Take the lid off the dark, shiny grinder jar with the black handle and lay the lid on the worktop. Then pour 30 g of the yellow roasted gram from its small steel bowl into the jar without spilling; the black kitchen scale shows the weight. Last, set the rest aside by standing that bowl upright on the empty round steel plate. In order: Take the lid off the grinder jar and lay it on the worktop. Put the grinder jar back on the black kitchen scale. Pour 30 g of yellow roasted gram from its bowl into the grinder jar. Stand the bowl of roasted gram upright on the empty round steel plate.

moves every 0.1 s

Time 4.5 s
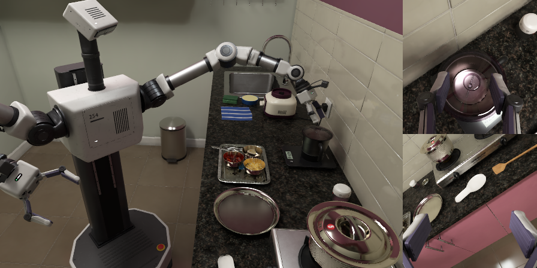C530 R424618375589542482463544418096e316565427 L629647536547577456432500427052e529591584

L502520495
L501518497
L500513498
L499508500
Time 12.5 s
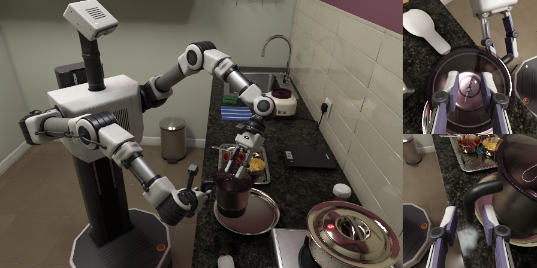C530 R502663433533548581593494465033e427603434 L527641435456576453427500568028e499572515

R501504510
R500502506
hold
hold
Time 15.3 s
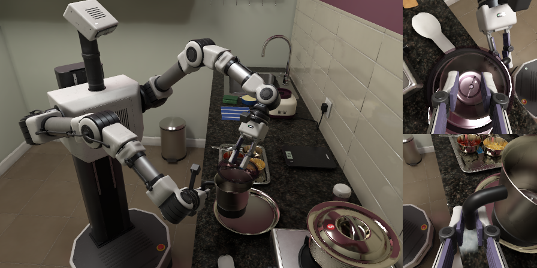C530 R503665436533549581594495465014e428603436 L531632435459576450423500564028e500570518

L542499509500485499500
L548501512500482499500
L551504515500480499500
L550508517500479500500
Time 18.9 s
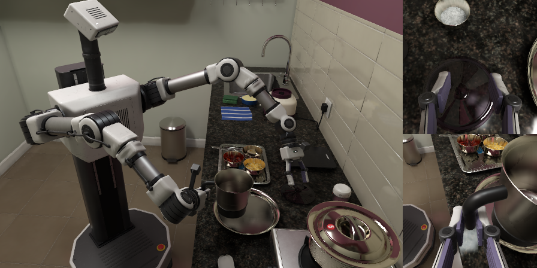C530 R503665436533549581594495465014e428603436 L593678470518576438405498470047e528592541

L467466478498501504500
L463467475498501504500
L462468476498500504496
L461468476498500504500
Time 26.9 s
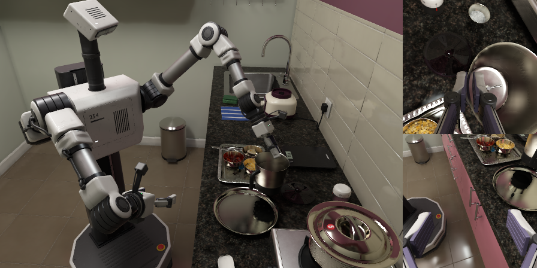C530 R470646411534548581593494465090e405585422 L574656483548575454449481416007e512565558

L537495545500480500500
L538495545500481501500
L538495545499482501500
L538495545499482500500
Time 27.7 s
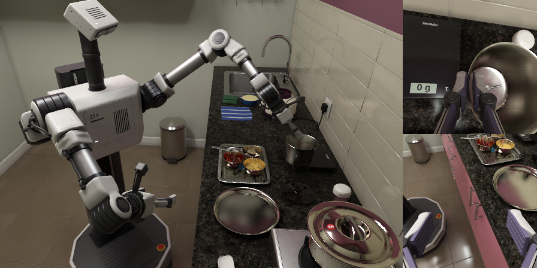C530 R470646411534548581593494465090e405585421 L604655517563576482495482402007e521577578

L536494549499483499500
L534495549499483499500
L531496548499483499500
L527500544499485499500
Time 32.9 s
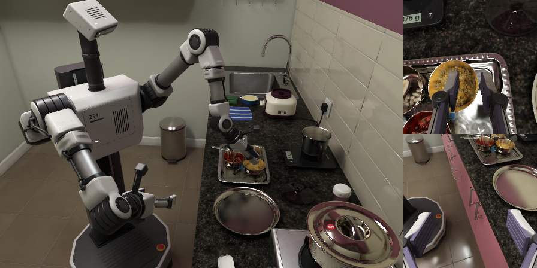C530 R470646411534548581593494465090e405585421 L556675500566575503485518403028e501564531

hold
hold
L500499501
hold
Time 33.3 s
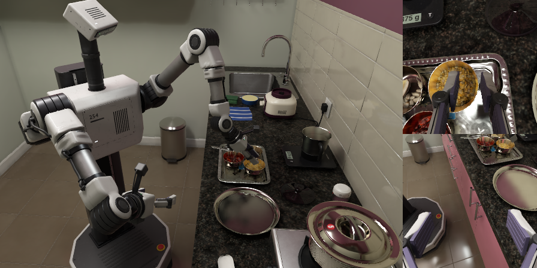C530 R470646411534548581593494465090e405585421 L556675500566575503485517403028e501564531

hold
hold
L499502500
L499506500
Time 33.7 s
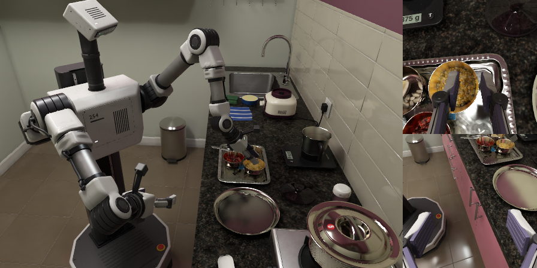C530 R470646411534548581593494465090e405585421 L556675500566575503485517403028e502564531

L500512499
L500516499
L500521499
L500522499
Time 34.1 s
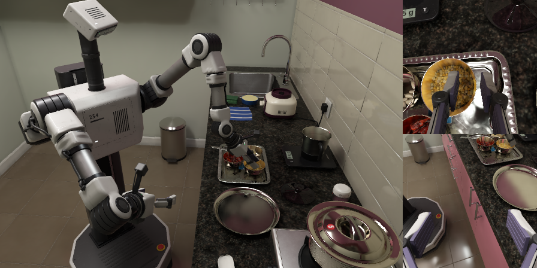C530 R470646411534548581593494465090e405585421 L557681500566575503485518403028e504568527

L500520499
L499515499
L498510500
L498505501
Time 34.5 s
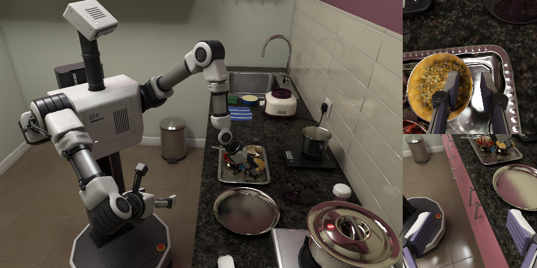C530 R470646411534548581593494465090e405585421 L557688499566575503485518403028e507573523

L499502501
hold
hold
L499499501500500500472
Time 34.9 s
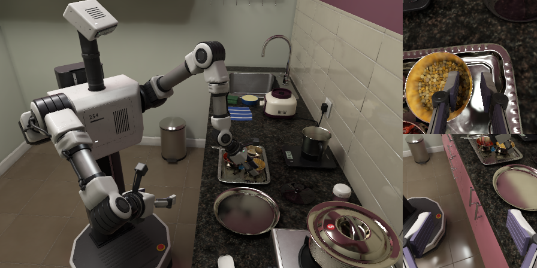C530 R470646411534548581593494465090e405585421 L557688499566575503485517403028e507574523

hold
hold
hold
L499499500
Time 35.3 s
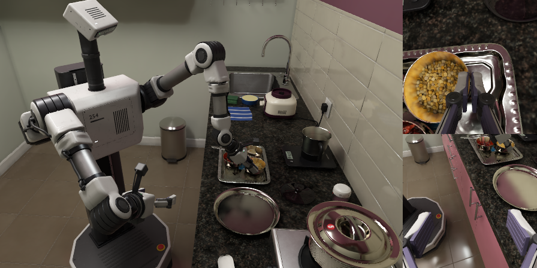C530 R470646411534548581593494465090e405585421 L557688499566575503485517403003e507574523

hold
hold
L499496501
L499492501
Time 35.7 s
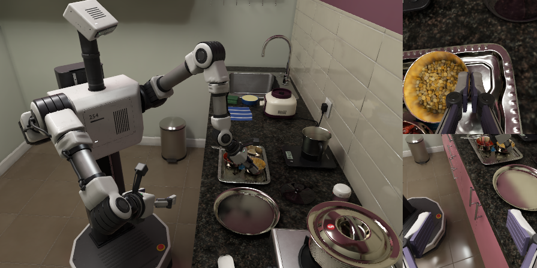C530 R470646411534548581593494465090e405585421 L557688499566575503485517403003e507574523

L499486501
L498481501
L498477500
L498478501
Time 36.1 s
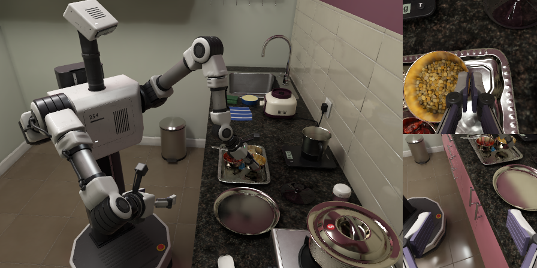C530 R470646411534548581593494465090e405585421 L557682499566575503485517403003e505569526

L499482500
L500488501
L500494500
hold
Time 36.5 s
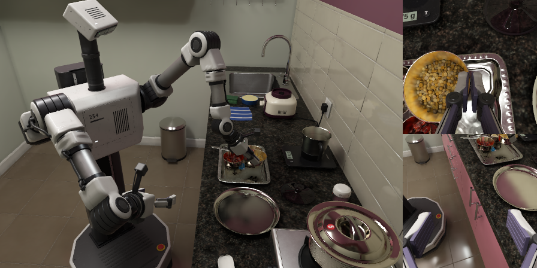C530 R470646411534548581593494465090e405585421 L557677499566575503484517403003e503566529

hold
hold
hold
hold
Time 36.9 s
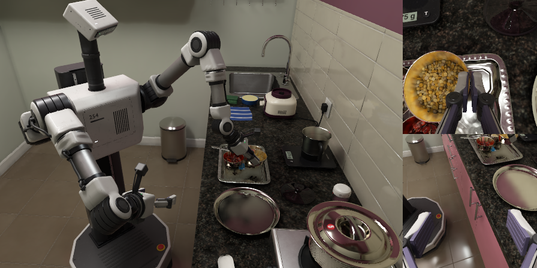C530 R470646411534548581593494465090e405585421 L557677499566575503485517403003e503566529

hold
hold
L503497500499501500500
L508494499498502500500
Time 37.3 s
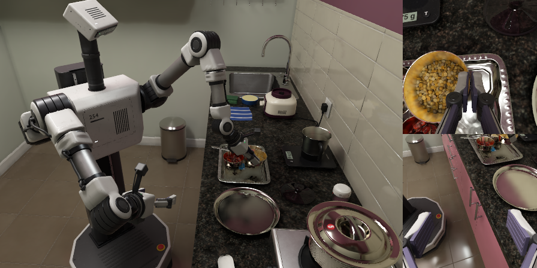C530 R470646411534548581593494465090e405585421 L557677499566575503484517403003e503566529

L518491497496504500500
L526488495494506499500
L536484495491508498500
L543480496489509498500
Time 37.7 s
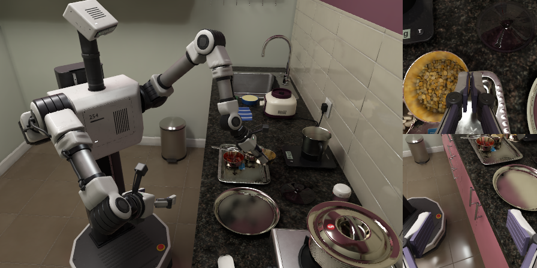C530 R470646411534548581593494465090e405585421 L567673497566575492477510403003e509567540

L545478497487510498500
L545477499486510498500
L542476500484510497500
L539473500484510497500
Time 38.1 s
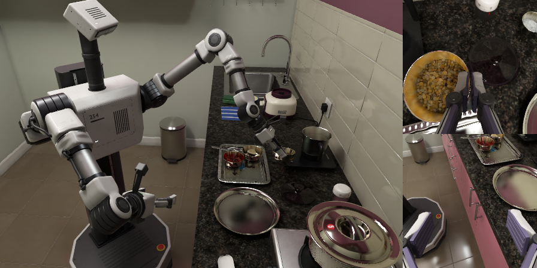C530 R470646411534548581593494465090e405585421 L584665496565570470465493407003e518572560

L537470501484510497500
L537466503484509497500
L536464506484508497500
L536463509485508497500
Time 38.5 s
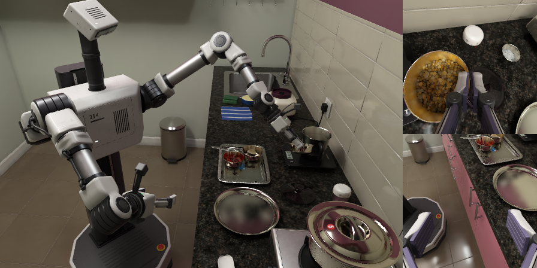C530 R470646411534548581593494465090e405585421 L599654497562559449453475415003e523578576

L534464512485508498500
L532466517485508499500
L527472523487507502500
L524477529488507504500
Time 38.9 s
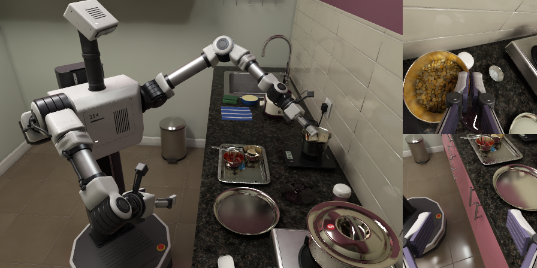C530 R470646411534548581593494465090e405585421 L612643502556548432445460427003e525585585

L519485533489507507500
L515491534489506507500
L510496533489505508500
L507499529489504508500
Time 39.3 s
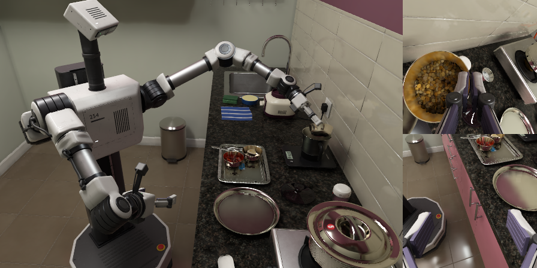C530 R470646411534548581593494465090e405585421 L619639515545542421444444439003e527593593

L504499524488503507500
L502498519487502506500
L501496514487501505500
L501496510488500504500
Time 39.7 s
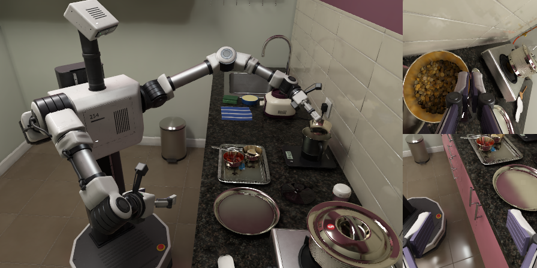C530 R470646411534548581593494465090e405585421 L621639523538532413448430452003e529599596

L500496507491499502500
L499497504494499501500
hold
hold
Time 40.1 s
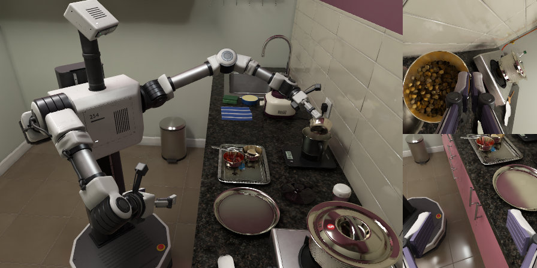C530 R470646411534548581593494465090e405585421 L622639525538524411450424458003e529602597

hold
L497498501
hold
hold
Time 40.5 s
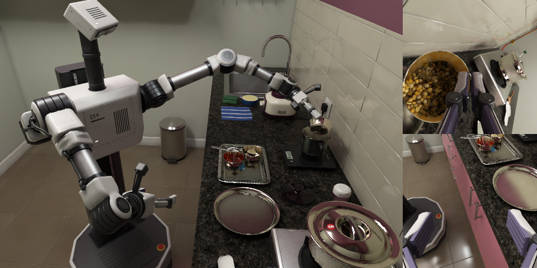C530 R470646411534548581593494465090e405585421 L622639525538525411450425458003e529602598

hold
hold
hold
hold
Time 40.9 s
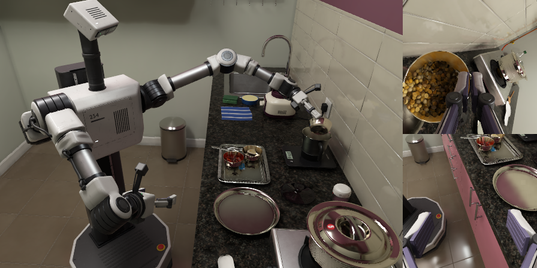C530 R470646411534548581593494465090e405585421 L622639525538525411450425458003e529602598

hold
hold
hold
hold
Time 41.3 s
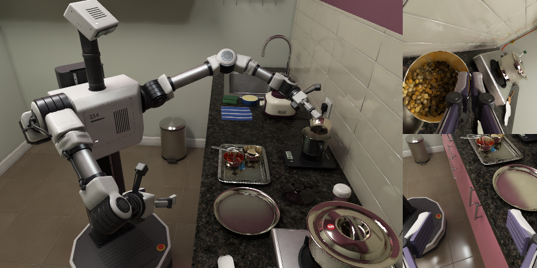C530 R470646411534548581593494465090e405585421 L622639525538525411450425458003e529602598

hold
hold
hold
hold
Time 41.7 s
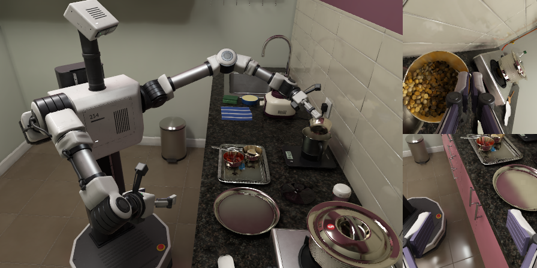C530 R470646411534548581593494465090e405585421 L622639525538525411450425458003e529602598

L498498502
L501498510498500501500
L503498515496500501500
L498498501495500501500
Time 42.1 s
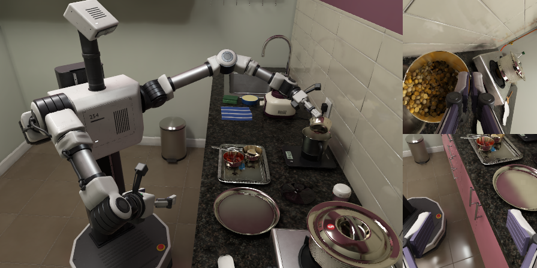C530 R470646411534548581593494465090e405585421 L623639528538523410451423459003e529603598

L492498484495500501500
L495498495496500502500
L502498517496500502500
L501498512495500501500
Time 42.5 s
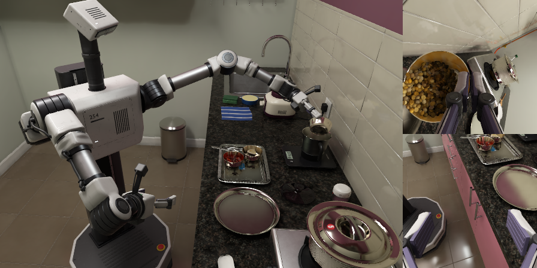C530 R470646411534548581593494465090e405585421 L623639527537519409453420464003e530604598

L494499492495500501500
L496498496495500501500
L503497516496500501500
L501498512495500501500
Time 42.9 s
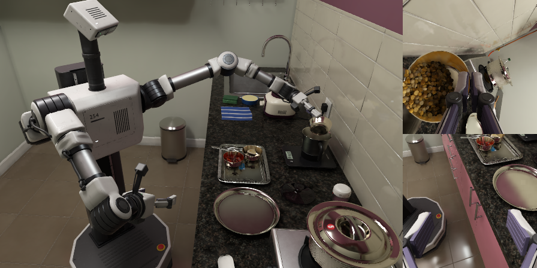C530 R470646411534548581593494465090e405585421 L623639528537513408454417469003e530606598

L495499492495500502500
L497498497495500502500
L503498517496500502500
L501498512496500501500
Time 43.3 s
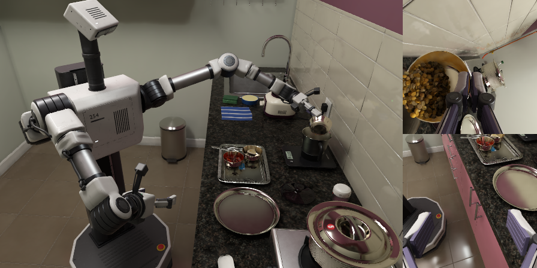C530 R470646411534548581593494465090e405585421 L624639530537508407456414475003e531607597

L494499492495500501500
L496498496495500501500
L503498516496500501500
L501498510497500501500
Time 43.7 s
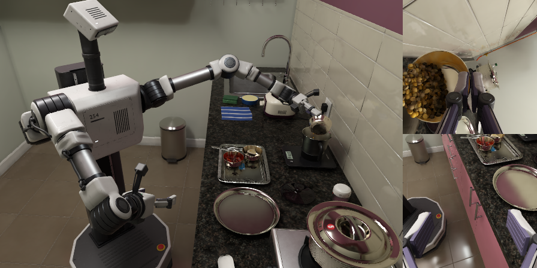C530 R470646411534548581593494465090e405585421 L624639531536504407457412480003e532609597

L493498488
L492498485
L497497501
L501498511
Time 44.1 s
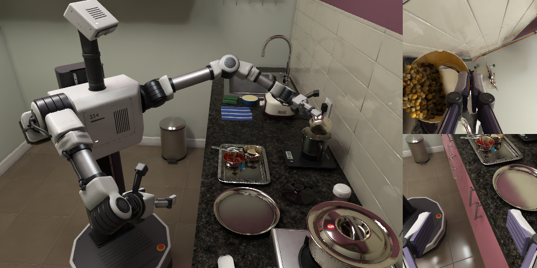C530 R470646411534548581593494465090e405585421 L624639529537502407458411481003e532608596

L500498508
hold
hold
hold
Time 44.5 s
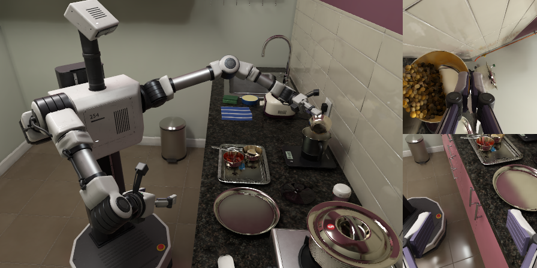C530 R470646411534548581593494465090e405585421 L624639531537502407458411481003e532609597

hold
hold
L496497501
hold
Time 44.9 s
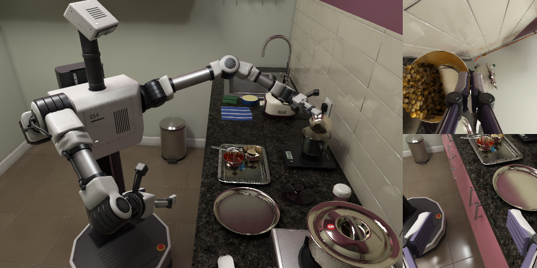C530 R470646411534548581593494465090e405585421 L624639531537502407458411481003e532609597

hold
hold
hold
hold
